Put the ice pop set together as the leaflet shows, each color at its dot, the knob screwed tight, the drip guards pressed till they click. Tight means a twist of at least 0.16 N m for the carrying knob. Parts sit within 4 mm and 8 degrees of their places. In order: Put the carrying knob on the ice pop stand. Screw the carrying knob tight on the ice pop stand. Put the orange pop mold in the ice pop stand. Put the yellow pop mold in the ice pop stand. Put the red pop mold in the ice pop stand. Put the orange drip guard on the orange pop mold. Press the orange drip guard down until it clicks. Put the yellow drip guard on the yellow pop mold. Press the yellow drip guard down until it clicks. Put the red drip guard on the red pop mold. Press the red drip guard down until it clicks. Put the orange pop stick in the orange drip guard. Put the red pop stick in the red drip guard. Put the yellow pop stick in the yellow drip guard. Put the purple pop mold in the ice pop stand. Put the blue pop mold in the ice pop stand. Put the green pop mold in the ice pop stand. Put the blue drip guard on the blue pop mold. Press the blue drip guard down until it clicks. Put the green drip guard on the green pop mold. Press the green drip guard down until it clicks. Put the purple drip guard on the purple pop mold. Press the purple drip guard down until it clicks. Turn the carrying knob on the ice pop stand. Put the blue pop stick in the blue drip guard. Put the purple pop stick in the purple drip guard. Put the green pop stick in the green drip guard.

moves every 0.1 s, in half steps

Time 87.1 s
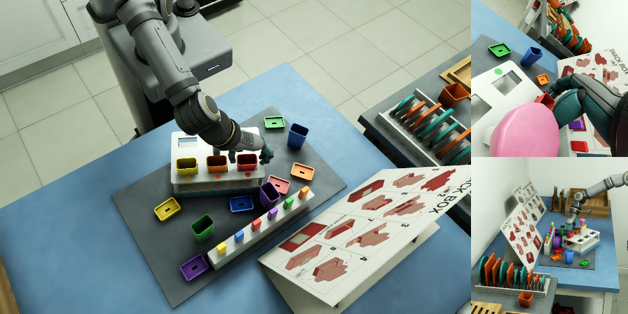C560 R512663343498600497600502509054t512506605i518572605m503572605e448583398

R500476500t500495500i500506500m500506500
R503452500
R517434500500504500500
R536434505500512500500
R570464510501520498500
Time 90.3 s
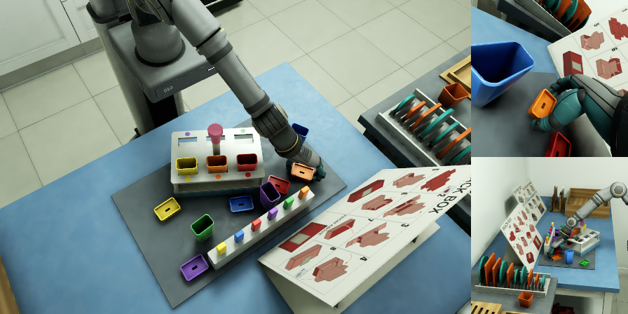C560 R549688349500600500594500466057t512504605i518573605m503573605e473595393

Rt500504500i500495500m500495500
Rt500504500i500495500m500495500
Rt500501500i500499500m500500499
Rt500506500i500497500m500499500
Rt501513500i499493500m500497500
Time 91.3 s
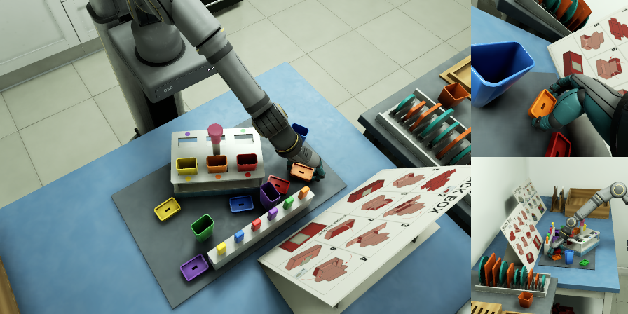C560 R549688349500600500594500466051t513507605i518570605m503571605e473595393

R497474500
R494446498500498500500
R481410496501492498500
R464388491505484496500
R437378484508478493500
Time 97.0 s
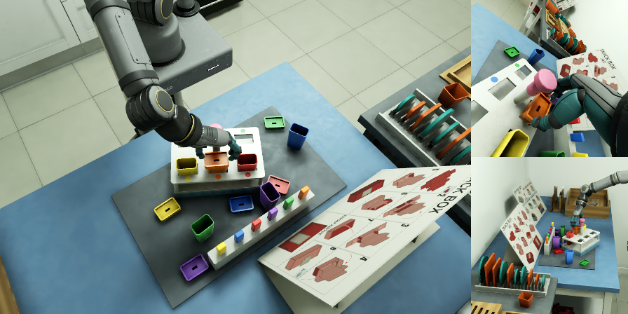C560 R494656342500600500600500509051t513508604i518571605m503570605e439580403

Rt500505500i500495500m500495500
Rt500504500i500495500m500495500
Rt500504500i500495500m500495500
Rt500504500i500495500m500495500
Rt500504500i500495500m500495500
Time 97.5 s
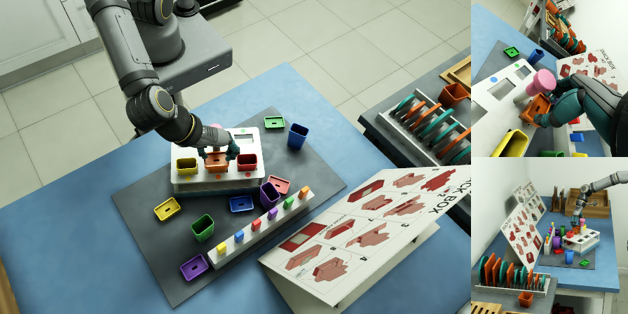C560 R494656342500600500600500509038t513513604i518564605m503564605e439580403

Rt500504500i500495500m500495500
Rt500504500i500495500m500495500
Rt500504500i500495500m500495500
Rt500504500i500495500m500495500
Rt500504500i500495500m500494500
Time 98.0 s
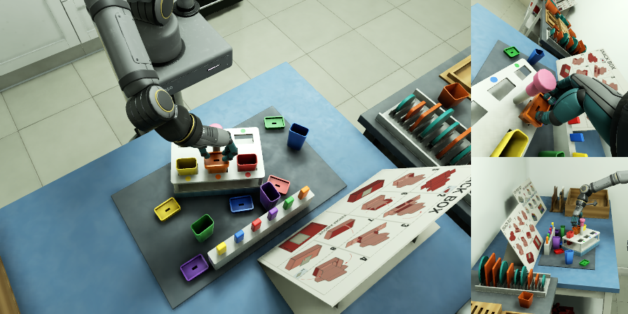C560 R494656342500600500600500509024t513519605i518556605m503556605e439580403

Rt500505500i500495500m500494500
Rt499505500i500494500m500494500
Rt499505500i500494500m500494500
Rt500505500i500494500m500494500
Rt500505500i500494500m500494500
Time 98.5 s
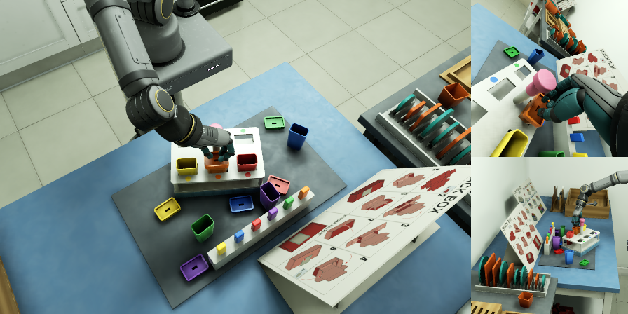C560 R494656342500600500600500509009t513526605i518548606m503547606e439580403

Rt500505500i500494500m500494500
Rt500505500i500494500
Rt500505500
Rt500505500
Rt500506500
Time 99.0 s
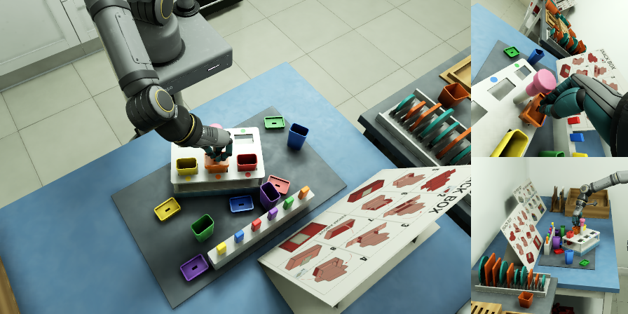C560 R494656342500600500600500509000t513531605i518541605m503542606e439580403

Rt500503499m500500499
Rt500505498i500498499m500499499
Rt500503498i500499499
R498500499t501505498i499498499
Rt501505499
hold
R499500502
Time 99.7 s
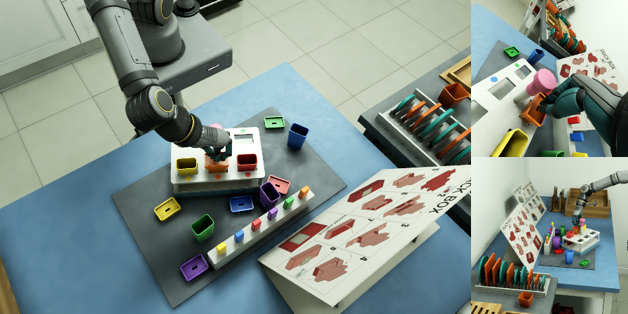C560 R494656342500600500600500509000t512533605i517540604m503541605e439580403

hold
hold
Rt501505498i501500500
Rt501504498
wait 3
R500510500
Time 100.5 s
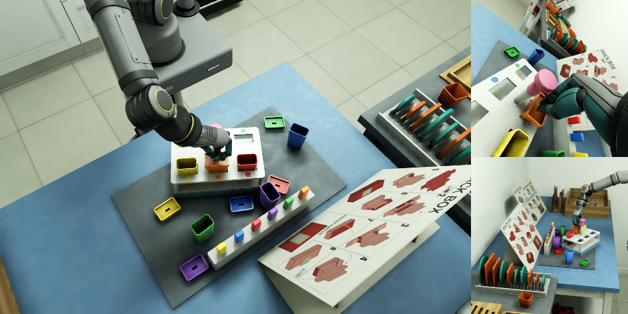C560 R494656342500600500600500509000t512533604i518540605m503541605e439580403

R500522500
R500528500
R498528499
R498522499
R498522499t501506498i500499499m500499499
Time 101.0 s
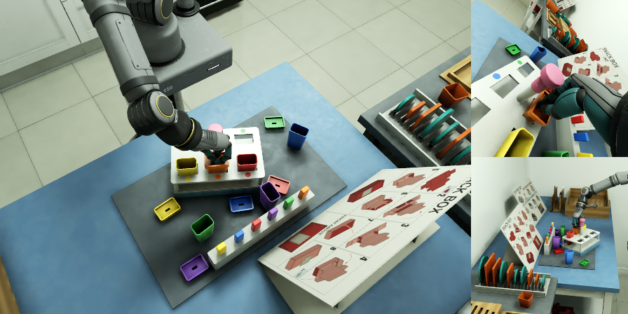C560 R494660342500600500600500508000t512533604i518540605m503541605e439581401

R500524500t502511497i499495498m501497499
R500526500t502513495i499493497m501496498
hold
Rt502512496
Ri498494497
hold
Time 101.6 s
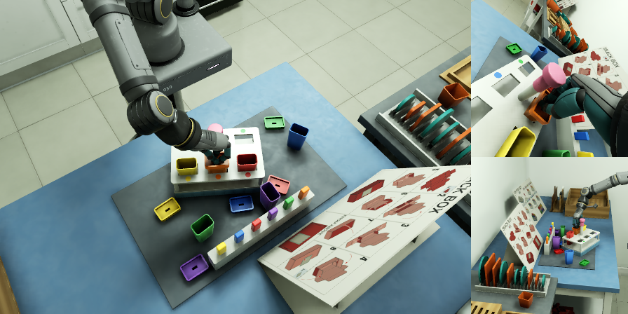C560 R493660342500600499600500508000t511536603i518538604m504540604e439581401

Rt503512496
hold
R504516498
R504502498
R504484498t503509497i499496498m500500499
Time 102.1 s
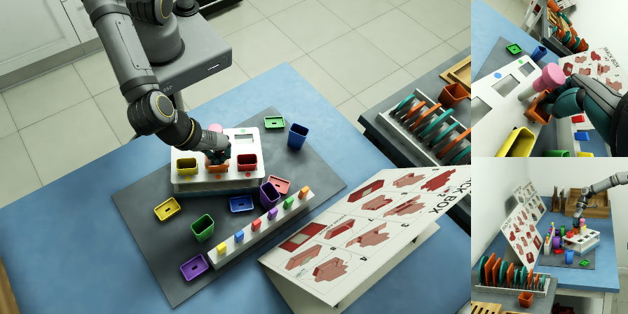C560 R493660342500600500600500509000t511536603i518540605m504540604e439581401

R502464497t502495500i500509501m499511501
R490448493500506500500t501479501i501520501m499521501
R475444484500516500500t501474501i501526500m499524501
R454464471500530500500i500522500m500519500
R435492457500546500500
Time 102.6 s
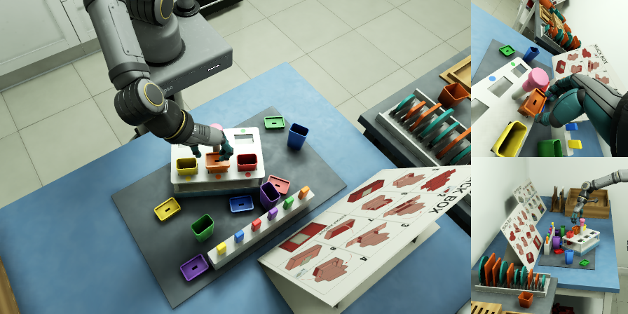C560 R489652339500600500600500499041t512513604i518566606m503566605e439579405

R420520446500558500500
R413538443500564500500
R414552444500566500500
R419564448500566500500
R426576452500568500500
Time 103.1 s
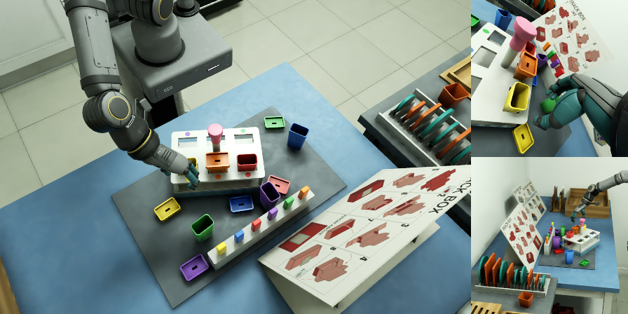C560 R473660328500600501590500456046t512510604i518569605m503568605e435579406

R437588458499568502500
R449594468499564502500
R464594478499558502500
R478586486499546502500
R488572493499532502500
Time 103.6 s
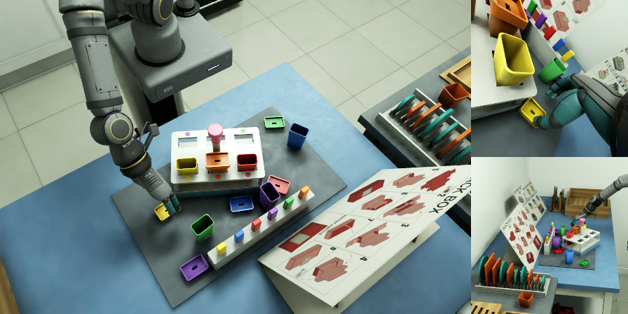C560 R464678322500600500565500424046t512510604i518569605m503568605e433583401

R494550495499518502500
R498528499
R500512500
hold
hold
hold
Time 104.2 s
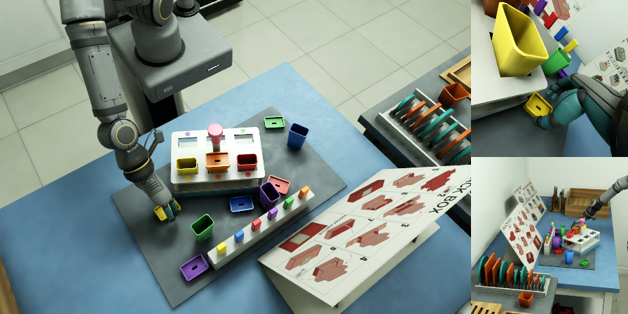C560 R464683322500600500561500421046t512510604i518569605m503568605e432585399

R501508498
R501514498
R501520498
R501522498
R500518500
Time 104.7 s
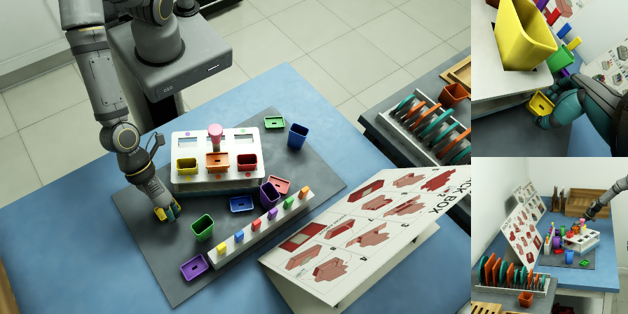C560 R464687322500600500561500421046t512510604i518569605m503568605e431587397

R500512500
R500506500
hold
hold
Rt500504500i500497500m500497500
Rt500506500i500495500m500495500
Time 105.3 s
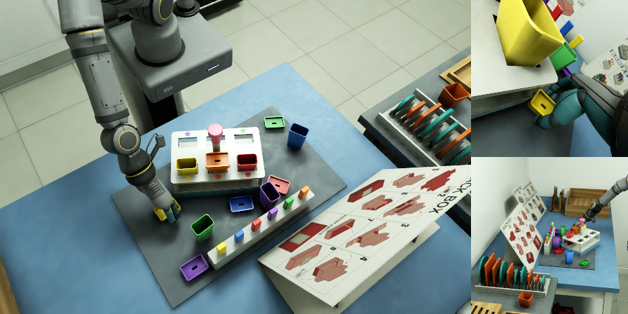C560 R464688322499600500561500421044t512511604i518568605m504567605e431588397

hold
Rt500505500i500495500m500495500
Rt500504500i500495500m500495500
Rt500499500i500494500m499500500
Rt500503500i500498500m500499500
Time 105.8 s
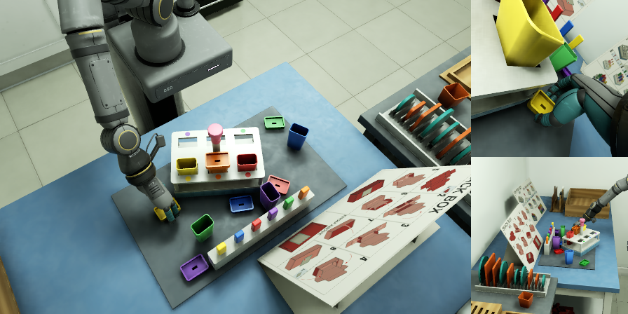C560 R464688322500600500561500421036t512514605i518562606m503563605e431588397

Rt501510499i500495499m500498499
Rt501517497i500493498m501496499
Ri500492498
Rt501516497i499489498m500494499
hold
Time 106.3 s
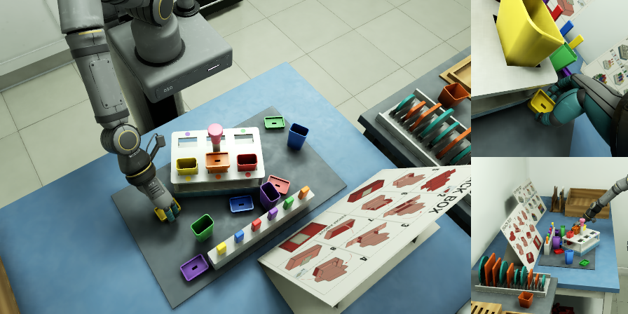C560 R464688322500600500561500421033t512516604i518562605m504563605e431588397

hold
R500476500
R500450500
R501414498
R501386498
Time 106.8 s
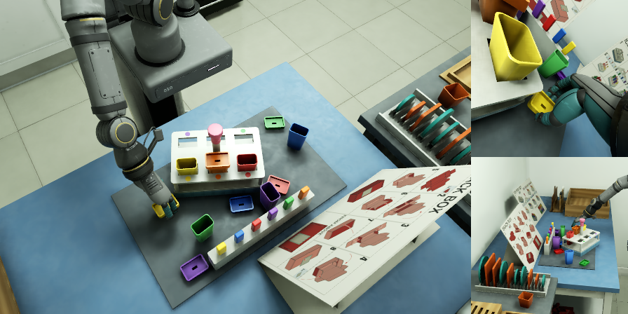C560 R464679322500600500561500421033t512516605i517562606m503562605e433584400

R503368502
R507364508501504498500
R514376518508522499500
R523394529513540500500
R535416543518556499500
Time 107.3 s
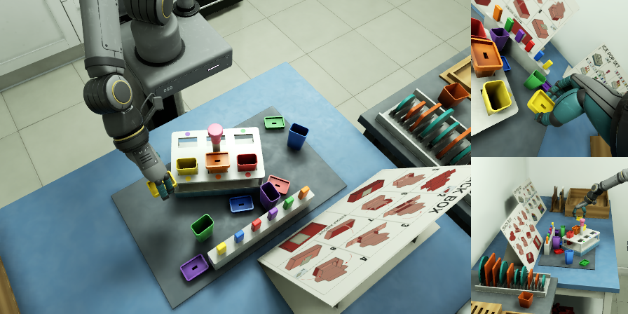C560 R466655325500600504550504414033t512516605i517562606m503562605e442574413

R544436558521562498500
R548450563521564495500
R548464563519560494500
R539490551514546495500
R529518539510530497500
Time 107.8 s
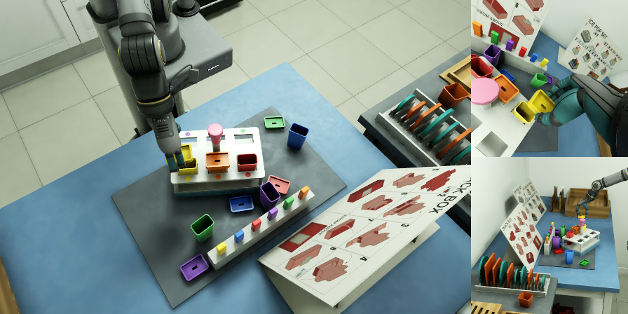C560 R475647338507599515514514402033t512516605i517562606m503562605e450568426

R518538523
R509544512
R504534505
R500520500
hold
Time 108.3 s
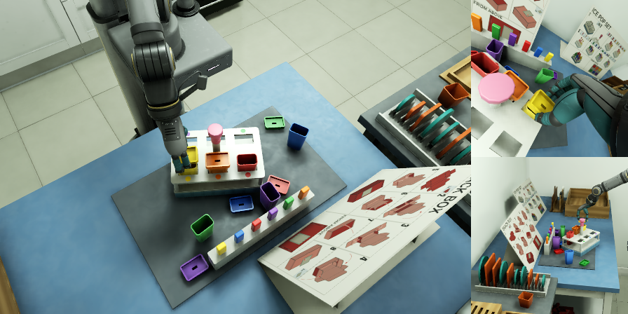C560 R477654340508598517510516402033t512516605i517562606m503562605e451569426

hold
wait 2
R501508498
R502516497500500503500
R502520497
R500520497
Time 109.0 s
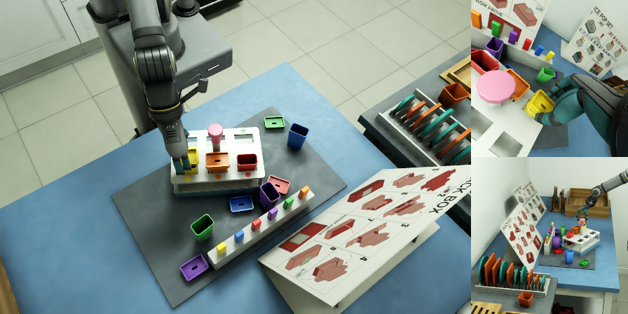C560 R477656340507598517510516402033t512516605i517562606m503562605e451569424

R500516497
R498514499
R498508496496500502500
R496506495491500506500
R497506498479500512500
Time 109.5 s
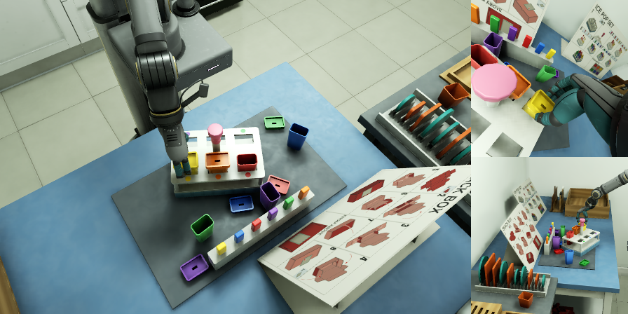C560 R477658339505599515510514402033t512516605i517562606m503562605e451569423

R499506504469500515500
R504506508472500511500
R507504508
R506504505
hold
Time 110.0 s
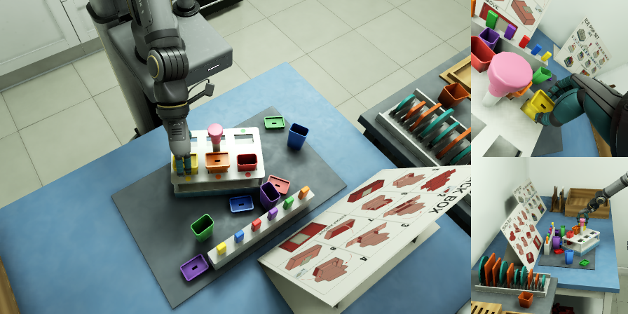C560 R477660340499600500509500400033t512516605i517562606m503562605e453568427

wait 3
Rt501512498i500492499m500496499
Rt500504500i500497500m500499500
Rt500499500i500501500m500501500
Rt500499500i500501500m500501500
Rt500499500i500502500m500502500
Rt500498500i500502500m500503500
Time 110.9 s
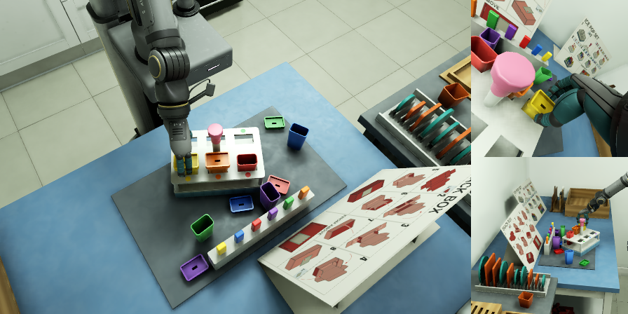C560 R477660340499600500509500400037t512514605i517564606m503564606e453568427

Rt500495500i500506500m500505500
Rt500496500i500504500m500503500
Rt500498500
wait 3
R498498499
R500484500
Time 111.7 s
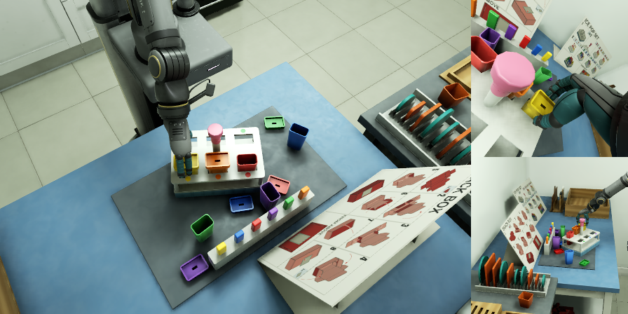C560 R477660340499600500509500400045t512510605i518568606m503567606e453568427

R500472500
R501472498
hold
hold
Rt501504500i500498500m500496500
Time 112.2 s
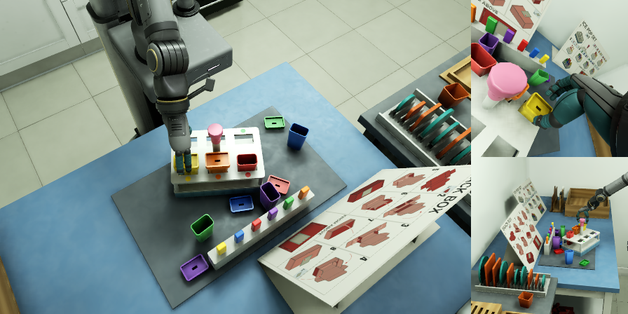C560 R477656340499600500509500400045t512510605i518568606m503567606e452568429

Rt501506500i500495500m500494500
R498498499i500494500
Rt500505500i500493500m500494500
Rt500505500i500492500m500494500
Rt500505500i500492500m500494500
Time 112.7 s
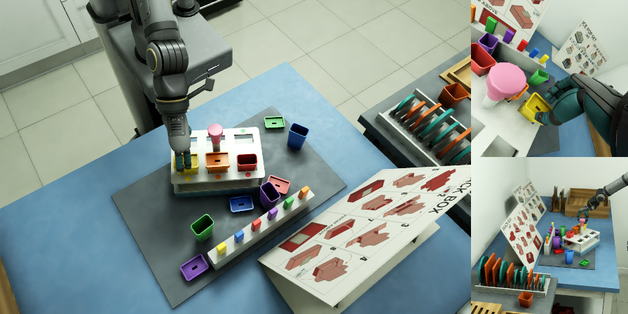C560 R477656340499600500509500400030t513517605i517560606m503559606e452568429

Rt500505499i500492499m500494499
Rt500505499i500492499m500494499
Rt500505500i500493500m500494500
Ri500495500m500495500
Rt500503500i500495500m500495500
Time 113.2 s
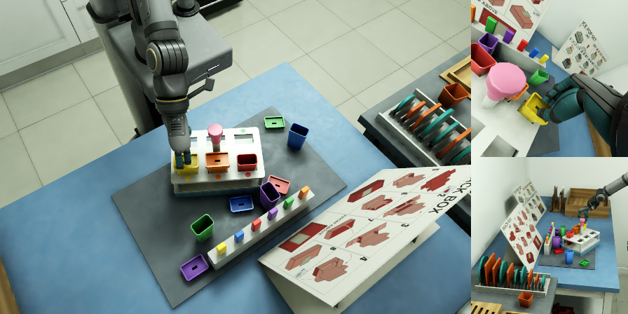C560 R477656340499600500509500400012t513524605i517548606m503550605e452568429

Rt499505500i500493500m500495500
Rt499505500m500495500
Rt500505500m500495500
Rt500505500m500495500
Rt500505500
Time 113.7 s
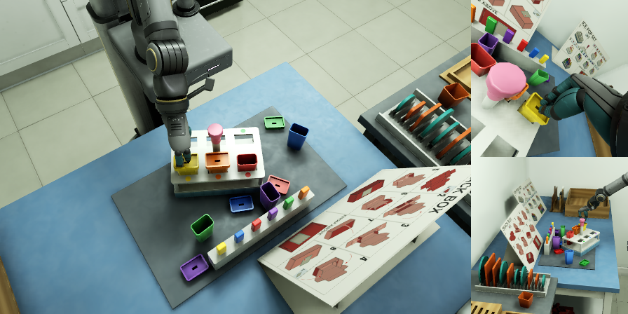C560 R477656340499600500509500400000t513531605i518542606m503543606e452568429

Rt500505500i500499500
R500500500t500505500
Rt500504499i500496499m500499499
Rt501508497i500494498m501498499
R500500500t500503498i500497499m500499499
Rt501504499m500499500
R500500500i499497499
R500500500501500498500
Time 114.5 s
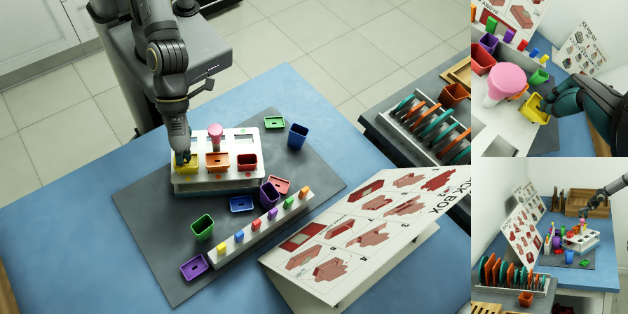C560 R477656340499600500509500400000t512534605i518542605m503541605e452568429

Rt501504499i499498499
R500500500t501503499
R500500500498500499500
Ri500499500
hold
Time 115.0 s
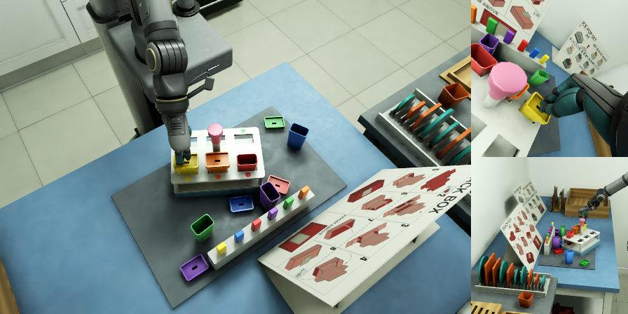C560 R477656340500600500509500400000t512533605i517540605m503541605e452568429

hold
R500500500
R500510500i500498499
R500522500t501504499
R500528500
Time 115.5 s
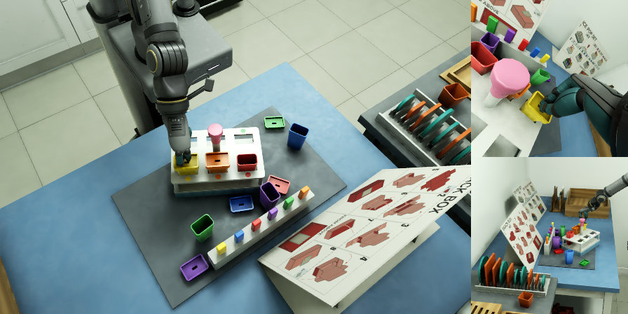C560 R477658340500600499509500400000t512533605i518540605m503541605e452568429

R500528500501500498500t501503499
R500524500
R499524502t501505498
R498526499t502510496i500496498m501498498
R498528499502500501500t502515494i499491496m501494498
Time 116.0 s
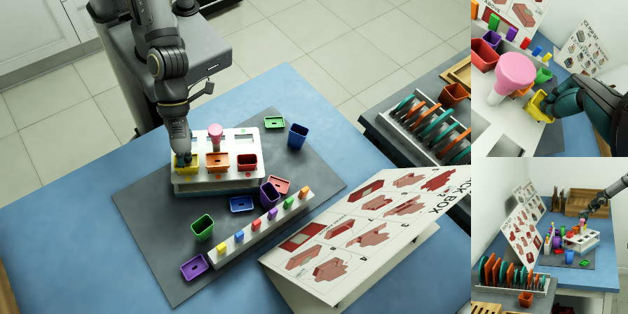C560 R477660341501600499509499400000t512534604i518539604m504541605e453568427

hold
Rt503514495i499494497m500497498
Rm500498498
hold
hold
R496510495
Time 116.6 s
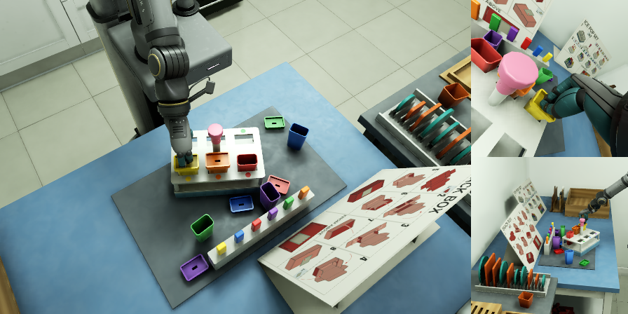C560 R477660341500600499510499400000t510536603i518540604m504541604e453568427

R495492494i499493497
R498470493t503507498i499497499m500500499
R504442495t502498500i500506500m500506500
R526412499498504499500t501491501i500511501m500510501
R552398504500510500500t501491501i500510500m500510501
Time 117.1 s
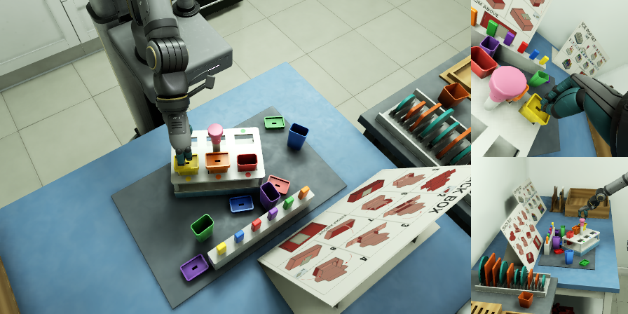C560 R478653340500600500509500400000t512534604i518545605m504546604e452568431

R588402503500516500500
R616414504500520500500m500503500
R637434507500522500500
R647452507500524500500
R652476506500524500500
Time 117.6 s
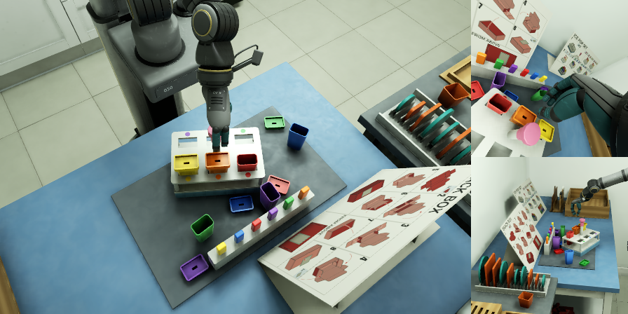C560 R500637341500600500496500400012t512527604i518552605m504552605e456568429

R651504505500524500500
R638544505498524499500
R620582506498524499500
R594616505498522499500
R569636504500522500500
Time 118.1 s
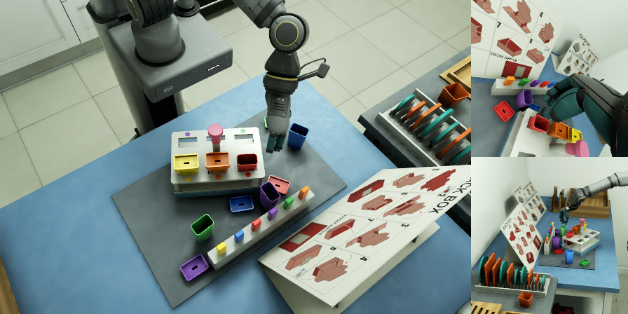C560 R527646342500600500479500402013t512527604i518552605m504552605e471576416

R546648502500522500500
R530650503498522499500
R517640500498520499500e555562463
R509622502498516499500
R504596501
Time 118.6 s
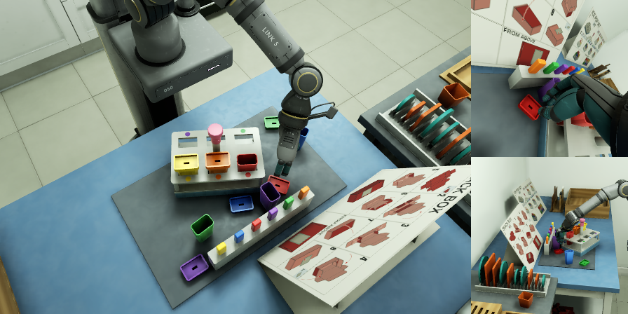C560 R534674343500600500465500406013t512527604i518552605m504552605e484589408

R502572501
R500542500
R498520499
hold
hold
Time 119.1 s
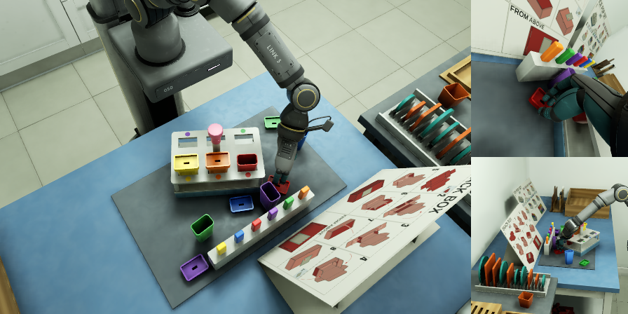C560 R534683343500600500464500407013t512527604i518552605m504552605e487593406

hold
R498506499
R496512499
R496516499
R497516500
R498514499
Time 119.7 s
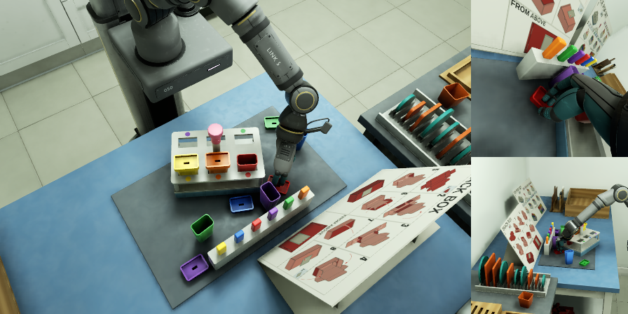C560 R534686343500600500464500407013t512527604i518552605m504552605e488594406

R500510500
hold
hold
hold
R498500499t500505500i500495500m500495500
hold
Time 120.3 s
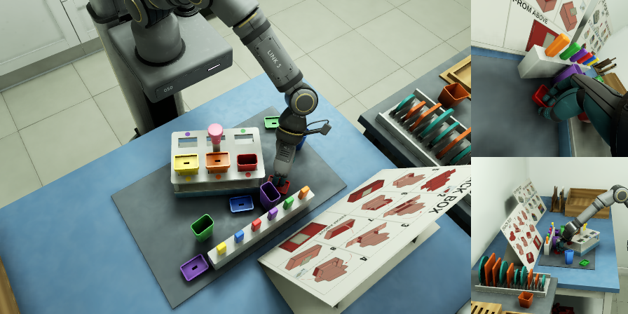C560 R534687343500600500464500407011t512528605i518552605m504552605e488595405

Rt500505500i500495500m500495500
Rt500505500i500494500m500495500
Rt500505500i500494500m500495500
Rt500500499m500495500
Rt501505498i500496498m500499499
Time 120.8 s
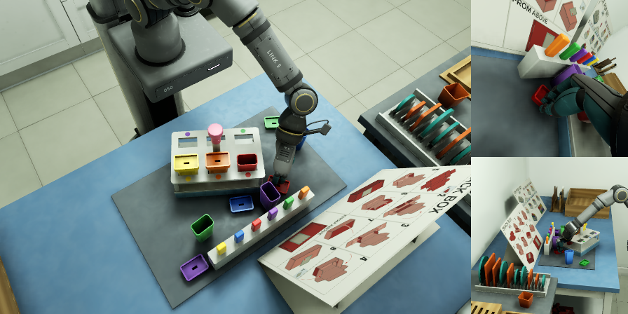C560 R534687343500600500464500407000t512532605i518545606m504545606e488595405

Rt501512496i499494497m500498498
Rt502518493i499493496m500498497
Rt502516494m500497498
Rt502515494i500491496m500495498
Ri500490496
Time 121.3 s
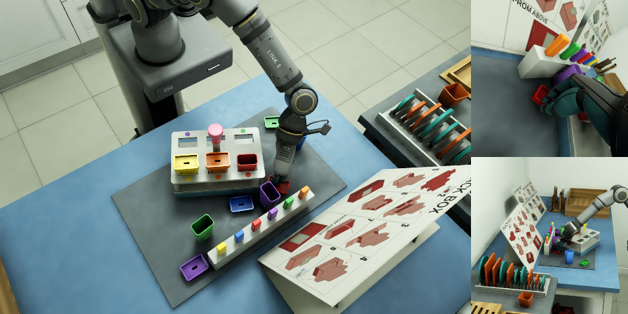C560 R534687343500600500464500407000t512534604i517545605m503546605e488595405

hold
hold
R498474499
R498442499503496500500
R498400499507486500500
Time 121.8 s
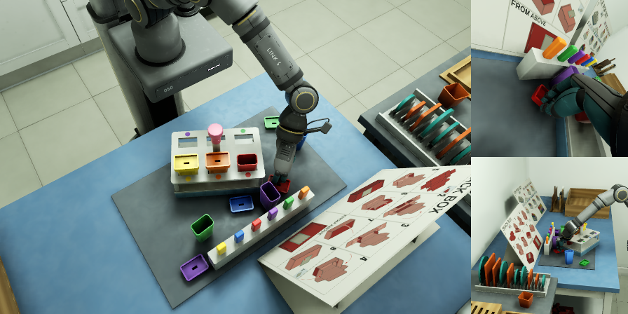C560 R534684343500600500464500407000t513534604i519544605m503545605e487593406

R497370498510476503500
R490352500512468504500
R479348502514464505500
R455368507514464505500
R432392512514466505500
